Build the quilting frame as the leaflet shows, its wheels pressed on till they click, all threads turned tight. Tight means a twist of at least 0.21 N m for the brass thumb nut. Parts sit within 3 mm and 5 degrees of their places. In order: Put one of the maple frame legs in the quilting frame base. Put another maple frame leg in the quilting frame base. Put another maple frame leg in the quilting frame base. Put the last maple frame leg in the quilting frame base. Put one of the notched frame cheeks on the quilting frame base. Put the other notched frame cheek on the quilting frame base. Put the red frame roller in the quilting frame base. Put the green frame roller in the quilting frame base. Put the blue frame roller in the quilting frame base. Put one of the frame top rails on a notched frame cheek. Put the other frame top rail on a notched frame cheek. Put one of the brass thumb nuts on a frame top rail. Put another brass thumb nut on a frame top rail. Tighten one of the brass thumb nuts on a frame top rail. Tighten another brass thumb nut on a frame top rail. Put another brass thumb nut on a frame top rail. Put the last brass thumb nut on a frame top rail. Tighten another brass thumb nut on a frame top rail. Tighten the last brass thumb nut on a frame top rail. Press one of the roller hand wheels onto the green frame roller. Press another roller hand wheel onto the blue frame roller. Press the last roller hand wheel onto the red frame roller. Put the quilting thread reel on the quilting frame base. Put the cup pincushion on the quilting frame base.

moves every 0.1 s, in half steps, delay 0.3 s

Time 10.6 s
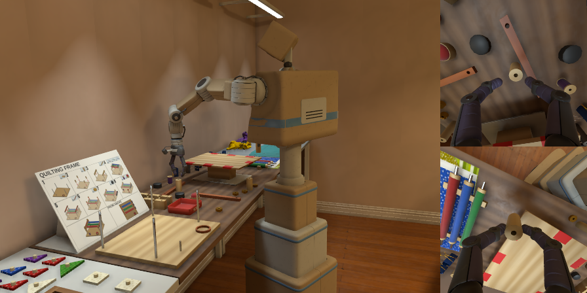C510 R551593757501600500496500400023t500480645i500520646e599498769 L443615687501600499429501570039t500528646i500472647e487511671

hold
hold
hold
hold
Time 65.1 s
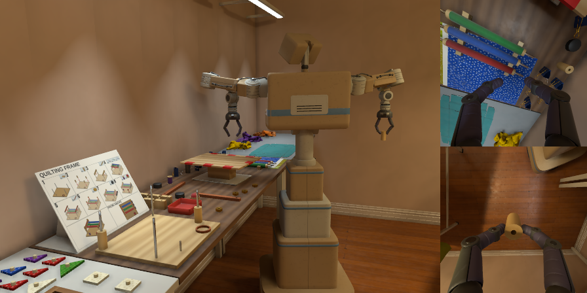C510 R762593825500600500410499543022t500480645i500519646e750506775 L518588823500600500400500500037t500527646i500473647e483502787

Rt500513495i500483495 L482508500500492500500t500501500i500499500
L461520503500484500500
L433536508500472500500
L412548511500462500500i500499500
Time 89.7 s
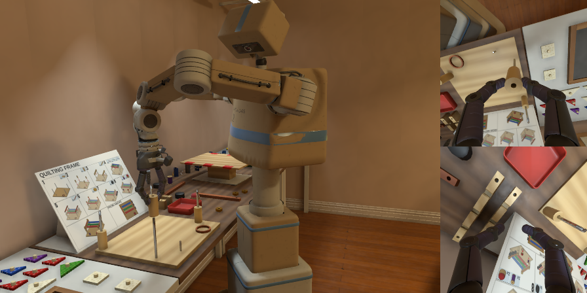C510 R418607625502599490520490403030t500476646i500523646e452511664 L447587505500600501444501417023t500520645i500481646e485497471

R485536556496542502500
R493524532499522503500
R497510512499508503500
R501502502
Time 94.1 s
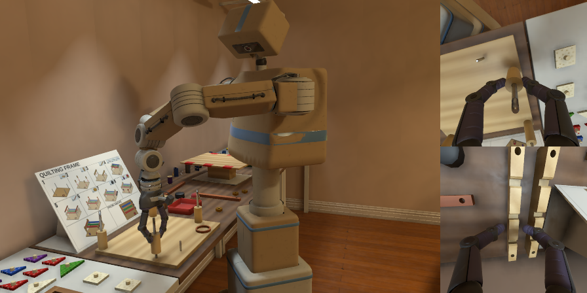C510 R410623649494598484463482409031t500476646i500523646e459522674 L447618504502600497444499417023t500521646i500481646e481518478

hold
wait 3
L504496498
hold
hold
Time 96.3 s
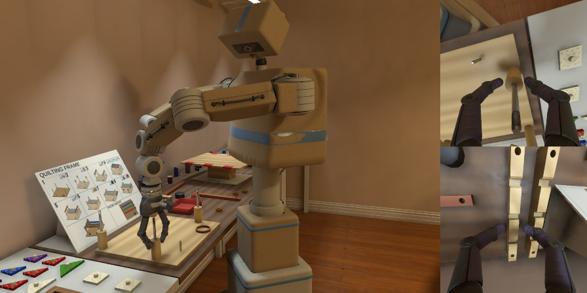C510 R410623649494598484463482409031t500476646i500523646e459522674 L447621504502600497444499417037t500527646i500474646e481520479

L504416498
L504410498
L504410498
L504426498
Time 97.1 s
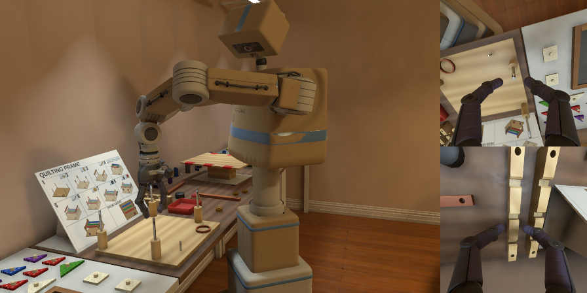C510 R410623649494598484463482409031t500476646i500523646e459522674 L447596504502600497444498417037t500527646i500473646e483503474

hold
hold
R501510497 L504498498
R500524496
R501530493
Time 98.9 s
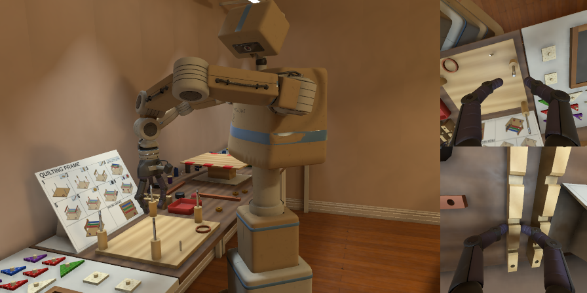C510 R410630648494598484463482409020t500482646i500519646e457527670 L447594504502600497444499417037t500527646i500473646e484501474

Rt500529483i500459474
Rt500538475i500449458
Rt500537475i500450460
hold
hold
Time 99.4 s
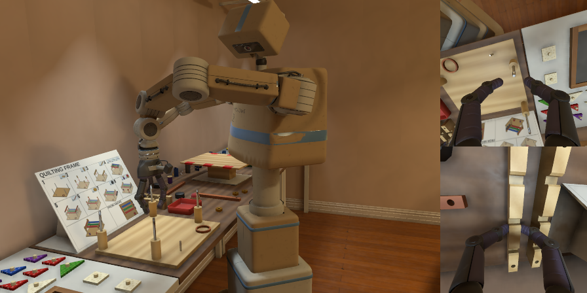C510 R410630648494598484463483409014t500485645i500516646e458527670 L447594504502600497444499417037t500527646i500473646e483501474

R505470496
R508444489e501464511
R517416472
R527396454
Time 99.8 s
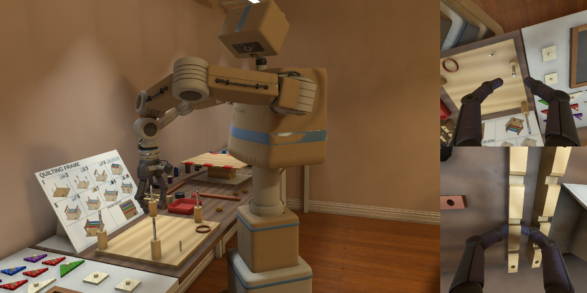C510 R410630648494598484463483409012t500486645i500516645e458527670 L447594504502600497444499417037t500527646i500473646e484501474

R532386442
R536380436
R536378432
R538382431
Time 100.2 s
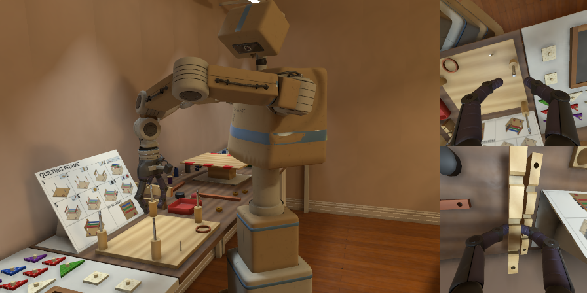C510 R412615643493598484463482409012t500486645i500516645e460517675 L447594504502600497444499417037t500527646i500473646e484501474

R543390419e487436473
R549410409e482432462
R556452395e471446445
R564494385e459474429
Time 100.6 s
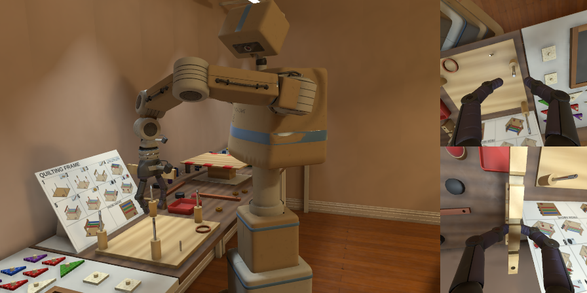C510 R419591629493598484463482409012t500486645i500515645e461508677 L447594504502600497444499417037t500527646i500473646e483501475

R566522379e451496417
R564530380e450508406
R562532385e455514397
R560530393e463516396
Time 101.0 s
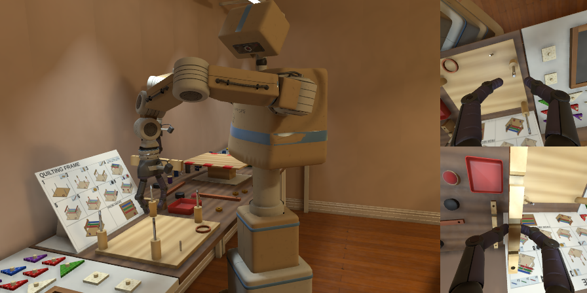C510 R430581609493599484463483409012t500486645i500516645e456497667 L447594504502600497444499417037t500527646i500473646e483501475

R546528420e475520416
R529524450e486518444
R516514477
hold
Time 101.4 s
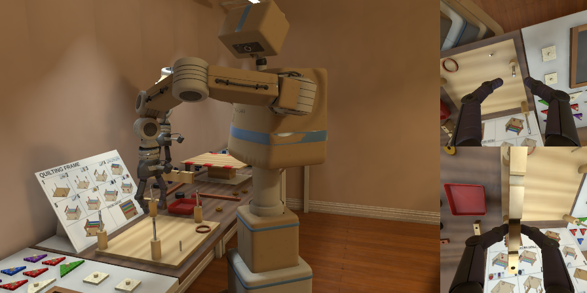C510 R442588586493599484463483409012t500486645i500516645e447499646 L447594504502600497444499417037t500527646i500473646e483501475

hold
hold
hold
hold
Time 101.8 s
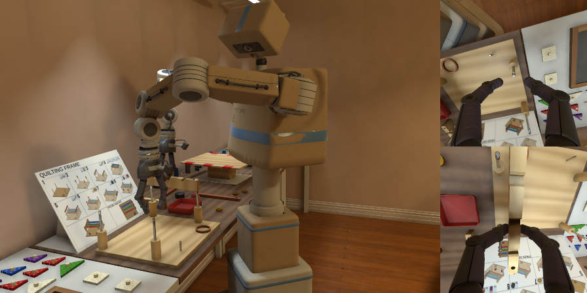C510 R446591579494599484463483409012t500486645i500516645e445501639 L447594504502600497444499417037t500527646i500473646e483501475

hold
R501498502
hold
R503496501
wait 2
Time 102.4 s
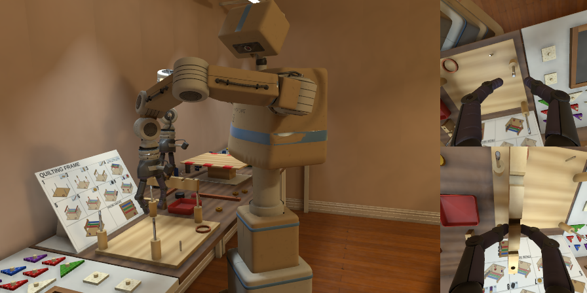C510 R446591579494598484463483409012t500486645i500516645e445501639 L447594504502600497444499417037t500527646i500473646e483501475

R509500514505502496500
R512502525509502491500
R513504527509500491500
R512504521508500494500
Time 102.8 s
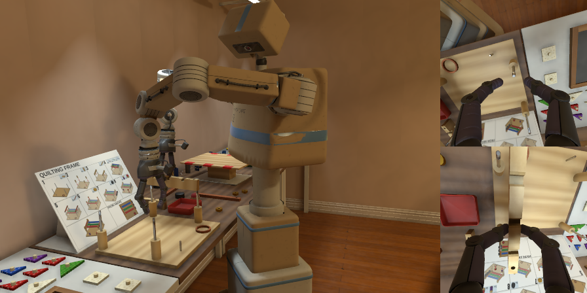C510 R446591580494599484463483409012t500486645i500516645e445501639 L447594504502600497444499417037t500527646i500473646e483501475

R510506511
R504508505
R503508501
R502508499
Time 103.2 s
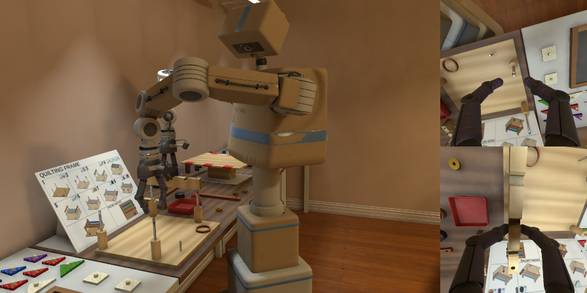C510 R448593585499599490462490408012t500486645i500515645e445501640 L447594504502600497444499417037t500527646i500473646e483501475

R504504498
hold
hold
hold
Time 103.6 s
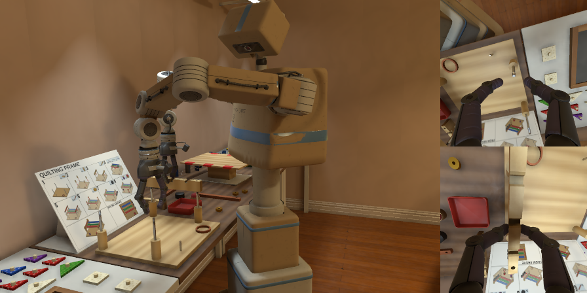C510 R448595585499600490462491408012t500486645i500516645e445503640 L447594504502600497444499417037t500527646i500473646e483501475

R501500497502500499500
R500506496505500497500
R501508497
R504508498
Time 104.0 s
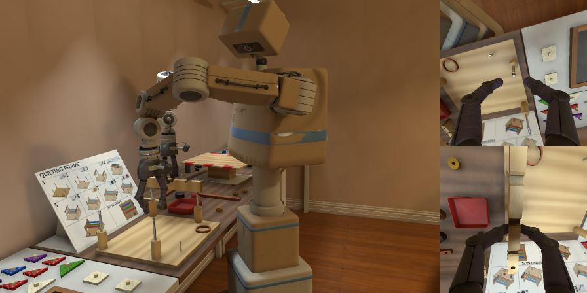C510 R448595585499600490462491408012t500486645i500516645e445503640 L447594504502600497444499417037t500527646i500473646e483501475

R504508500
R503508501498500501500
R503504501
hold
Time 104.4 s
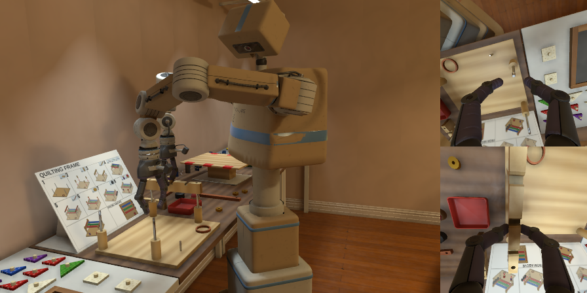C510 R448598585501600493462493408012t500486645i500515645e445504638 L447594504502600497444499417037t500527646i500473646e483501475

hold
hold
R503508501498500501500
R504518503496500502500t500536477i500450460
R504526503496500502500
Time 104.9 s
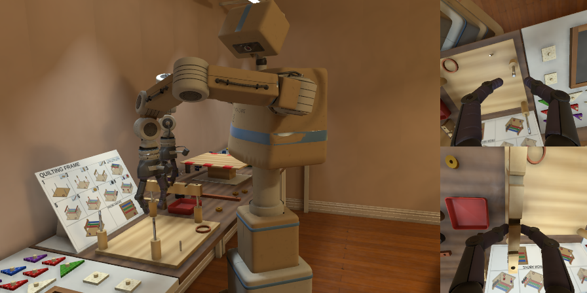C510 R448599585500600492462493408012t500486645i500516645e444506638 L447594504502600497444499417037t500527646i500473646e483501475

R503528501
R504532498
R504530498
R502524499
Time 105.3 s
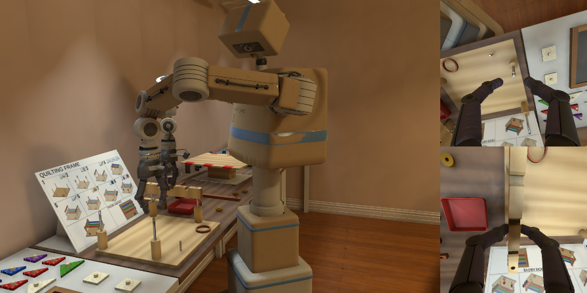C510 R448603585500600490462491408012t500486645i500515645e444509639 L447594504502600497444499417037t500527646i500473646e483501475

R503518501
R503508501
hold
hold
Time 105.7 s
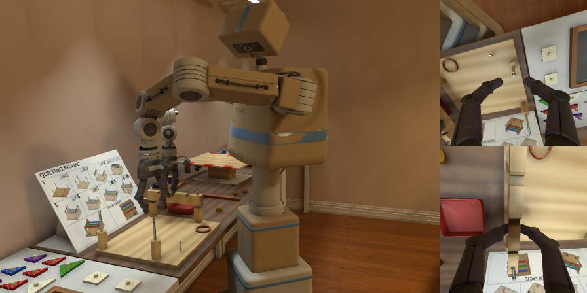C510 R448610585500599490462491408012t500486645i500515645e444514638 L447594504502600497444499417037t500527646i500473646e483501475

Rt500528484i500459472
Rt500510496i500484494
Rt500499500i500501500
Rt500497500i500503500
Rt500496500i500504500
Rt500493500i500505500
Ri500505501
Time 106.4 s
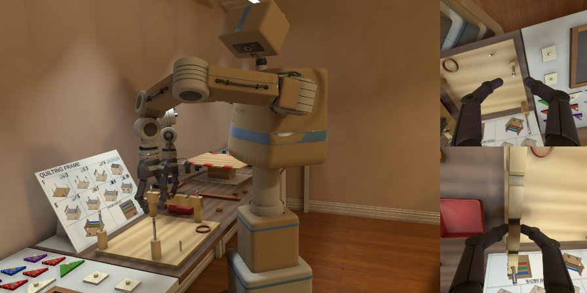C510 R448611585499599490462490408016t500484645i500517646e444515638 L447594504502600497444499417037t500527646i500473646e483501475

Ri500503501
Rt500499501
hold
hold
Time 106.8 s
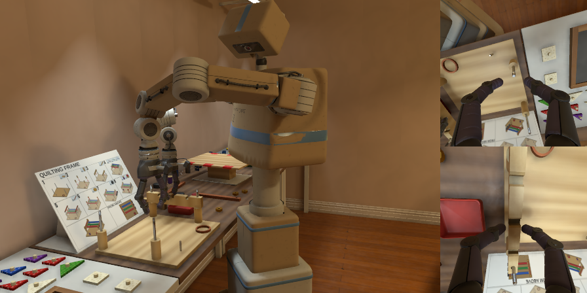C510 R448611585499599490462490408028t500477645i500522646e444515638 L447594504502600497444499417037t500527646i500473646e483501475

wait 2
R502478499e499480498
R500458504t500501500i500499500
R486444527499500503500t500507498i500491498
R472448553t500501500i500499500
R456464579497500504500i500499500
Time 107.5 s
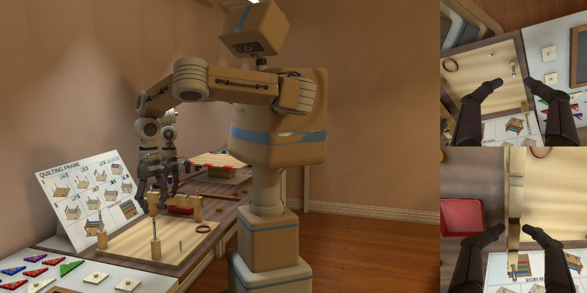C510 R448608585499599490462490408029t500477646i500523647e444514638 L447594504502600497444499417037t500527646i500473646e483501475

R447486597497500504500t500498501
R443514603497500504500t500499500
R444534600497500504500e535520576
R451552591497500504500e528528553
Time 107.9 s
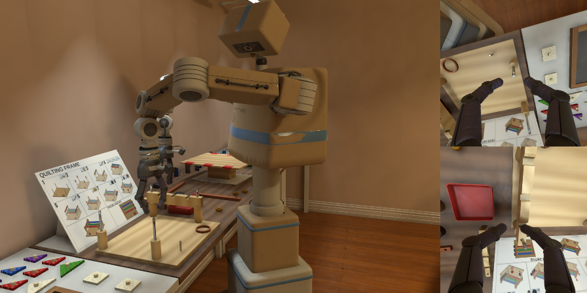C510 R441600597497599488462488408024t500479646i500520646e447507651 L447594504502600497444499417037t500527646i500473646e483501475

R454562584497500504500e522534541
R460566577498500505500e518536527
R466560563498500505500
R480550541
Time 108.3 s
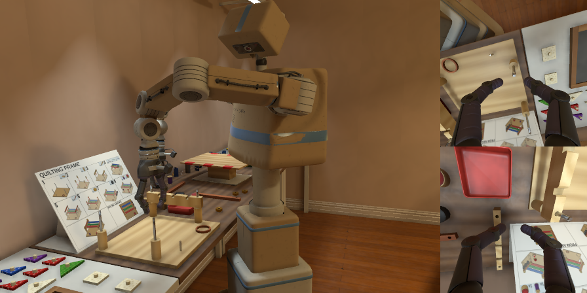C510 R429609618496599485462485409025t500479646i500520646e454510667 L447593504502600497444499417037t500527646i500473646e483501475

R491538522
R498520505
hold
hold
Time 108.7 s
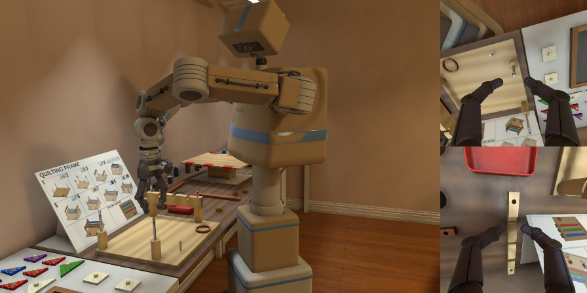C510 R422621629494599484463483409025t500479646i500520646e457517672 L447594504502600497444499417037t500527646i500473646e483501475

hold
R503496501
hold
R501504497
R499520494
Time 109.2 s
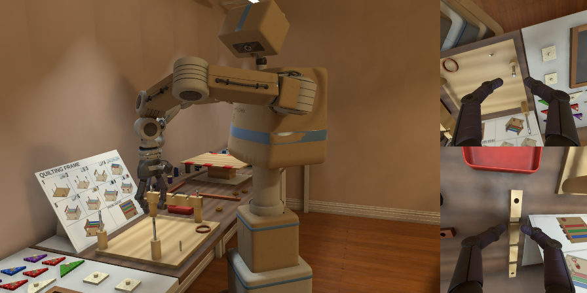C510 R422623630494599484463483409025t500479646i500520646e457519671 L447594504502600497444499417037t500527646i500473646e483501475

R499528494
R501526493
R502520495
R502520495
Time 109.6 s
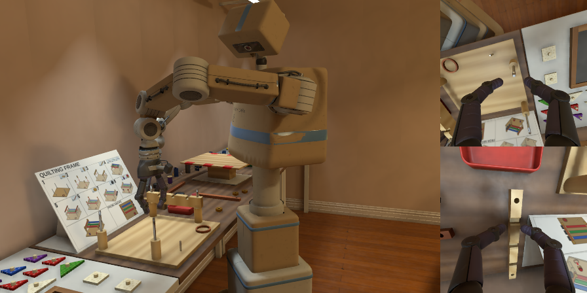C510 R422625630494599484463483409025t500479646i500520646e456520670 L447594504502600497444499417037t500527646i500473646e483501475

R501514497
hold
R502498499
hold
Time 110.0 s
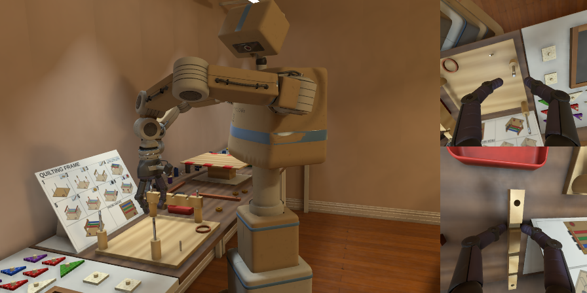C510 R421631629494599484463483409025t500479646i500520646e455524668 L447594504502600497444499417037t500527646i500473646e483501475

hold
Rt500505500i500495500
hold
Rt500505500
Rt500505500i500499500
Rt500508497i500488496
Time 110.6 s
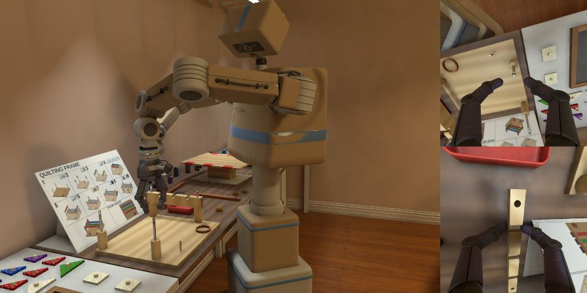C510 R421632628494599484463483409024t500479646i500520646e455524668 L447594504502600497444499417037t500527646i500473646e483501475

Rt500522489i500467482
Rt500534478i500451463
Rt500536475i500449458
Rt500536475i500449459
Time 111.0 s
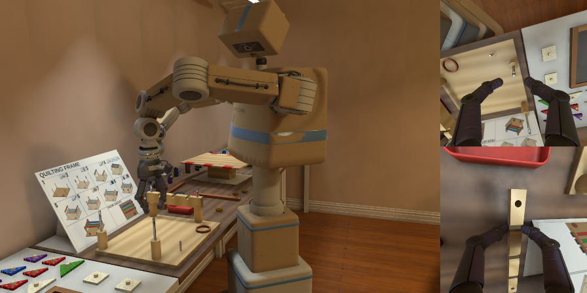C510 R421632628494599484463483409016t500485646i500517647e455524668 L447594504502600497444499417037t500527646i500473646e483501475

hold
Rt500535476
hold
hold
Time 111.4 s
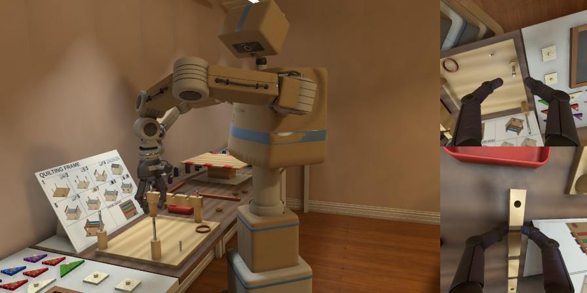C510 R421632628494599484463483409012t500486645i500516645e455524667 L447594504502600497444499417037t500527646i500473646e483501475

R504474498
R505448497
R517420494e508456521
R531400487500502500500e516442528
R553394477500504500500
R571396468500506500500
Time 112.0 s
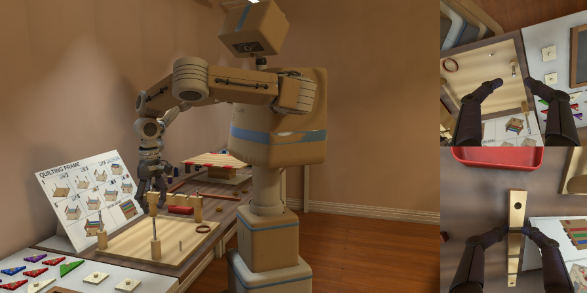C510 R422625628493599484463483409012t500486645i500516645e456522669 L447594504502600497444499417037t500527646i500473646e483501475

R579396462500506500500
R574396455499506498500
R552400437501506497500e483444468
R529410417502506499500e462438436
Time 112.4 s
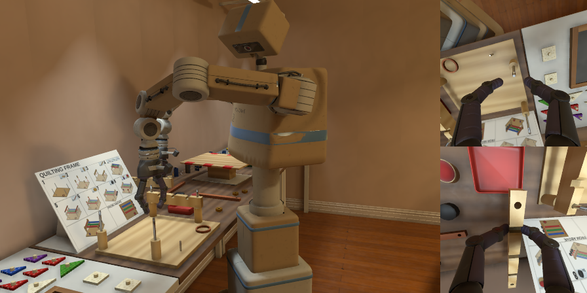C510 R433605623492598484460482410012t500486645i500516645e461511676 L447594504502600497444499417037t500527646i500473646e483501474

R510440393502506499500e445450404
R503472374499508498500e440470380
R502498370499510498500
R499508369500510500500
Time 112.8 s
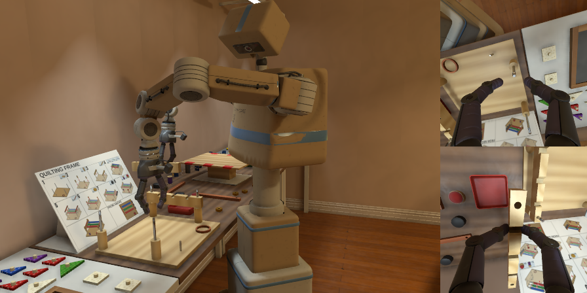C510 R441586610491598485456482412012t500486645i500515645e459501672 L447594504502600497444499417037t500527646i500473646e483501475

R499512369500508500500
R500512371498508501500
R501510373498508501500e494510374
R500510385499508503500e504512385
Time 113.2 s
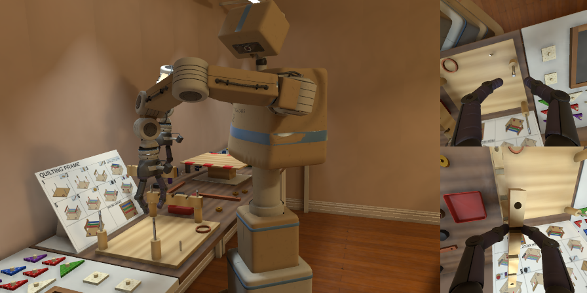C510 R441586583492599486450484415012t500486645i500516645e447497645 L447594504502600497444499417037t500527646i500473646e483501475

R499508411499506503500e509510413
R501504437
R500500467
hold
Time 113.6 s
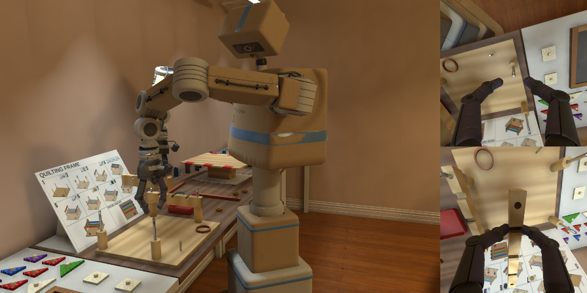C510 R441589558491599486445484418012t500486645i500516645e446499619 L447594504502600497444499417037t500527646i500473646e483501475

hold
R502498504498502501500
hold
hold
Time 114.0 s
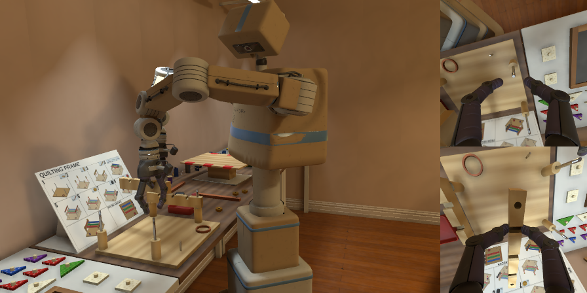C510 R440590551490599486444483419012t500486645i500516645e447500610 L447594504502600497444499417037t500527646i500473646e483501475

hold
hold
R502496504
hold
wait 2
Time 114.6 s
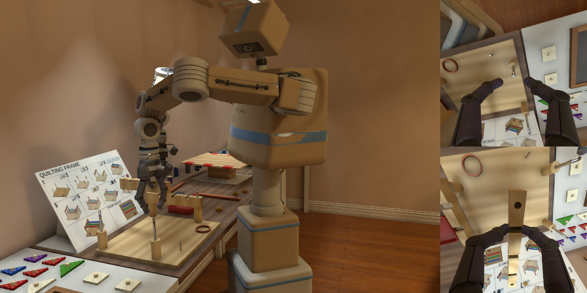C510 R440590551490598485444483419012t500486645i500516645e447500611 L447594504502600497444499417037t500527646i500473646e483501475

B502502505
B507508519
B514516538
R501498493503500501500 B520522552
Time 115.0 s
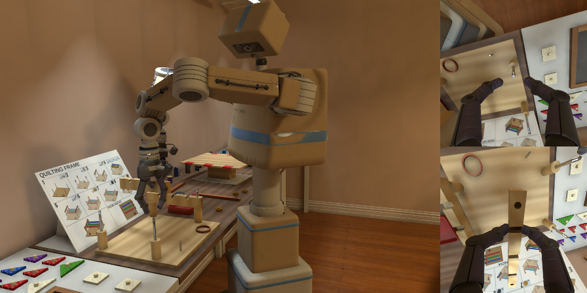C510 R440590551490598485444482419012t500486645i500515645e447500611 L447594504502600497444499417037t500527646i500473646e483501475

B522524559
B520522553
L506494508500500500500 B516518542
B508510523
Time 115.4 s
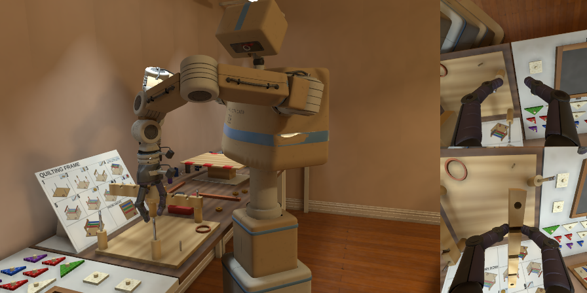C510 R438590531492599485453483413012t500486645i500516645e440500594 L450594485502600497454499411037t500527646i500473646e489501463

hold
R501496511
hold
hold
